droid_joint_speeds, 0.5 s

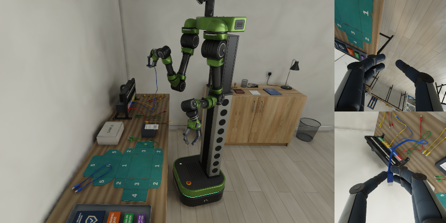R joints -35 16 140 -95 -103 -156, 424 -218 1342, 28 -58 -77, -33 69 -64, 7, tips 0 -14 144, 12 9 146, -12 11 146. L joints 33 -23 128 -28 -111 -35, 281 428 990, 33 34 -88, -94 6 -33, 22, tips 0 20 146, 12 -19 147, -12 -19 147. Torso joints 776. Base. Camera 637 1315 1706, -20 -86 -46, -97 23 -1

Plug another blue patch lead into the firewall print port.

[0.01, -0.01, 0.00, 0.01, 0.00, 0.01, 1.00, 0.000, 0.000, 0.000, 0.000, 0.000, 0.000, 0.000, 0.000, 0.000, 0.00, 0.00, 0.00, 0.00, 0.00, 0.00, 0.83, 0.000, 0.000, 0.000, 0.000, 0.000, 0.000, 0.000, 0.000, 0.000, 0.000, 0.000, 0.000, 0.000]
